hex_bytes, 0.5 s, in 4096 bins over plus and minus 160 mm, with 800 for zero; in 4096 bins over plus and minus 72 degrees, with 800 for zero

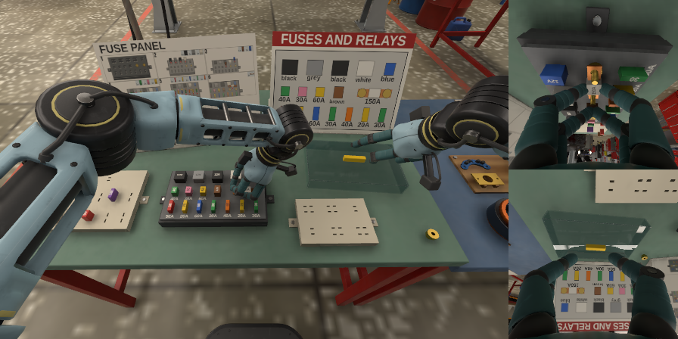R 294 374 345, -1 87 50, -100 0 -2, 41, tips 18 -29 131, 19 29 131, -19 66 131, -19 -66 131. L -37 482 324, -48 88 -1, 4 1 -100, 12, tips 19 15 130, 19 -14 130, -19 -5 127, -19 5 127. Base. Head 0 52. Camera 543, 0 78 62, 100 0 0

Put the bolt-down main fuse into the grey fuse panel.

800800800800800800AAA8008247FF8007E98028006F37F78009077F7800800800800800800CDE7FF95288C81A61D90E8006988DA8009628CD800800800800800
